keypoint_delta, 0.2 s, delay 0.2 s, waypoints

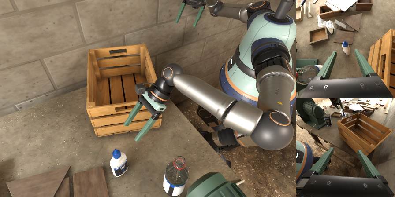R 181 459 903, -40 59 -70, -85 5 52, 80. L -51 562 362, -55 75 -37, -55 0 83, 60. Camera 792, 0 74 67, 100 0 0

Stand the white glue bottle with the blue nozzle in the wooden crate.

L486514487500499501499499500
